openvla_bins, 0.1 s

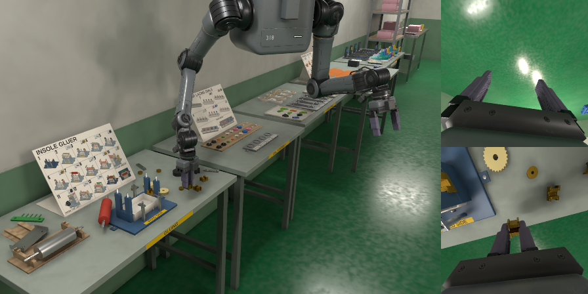R -144 160 1739, -3 93 38, 62 -28 73, 23. L 647 -66 1544, 21 97 11, 90 -24 38, 94. Base. Camera 908, 2 -92 -38

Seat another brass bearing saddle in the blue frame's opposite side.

118 122 118 127 156 140 27 128 128 128 128 128 128 255 128 128 128
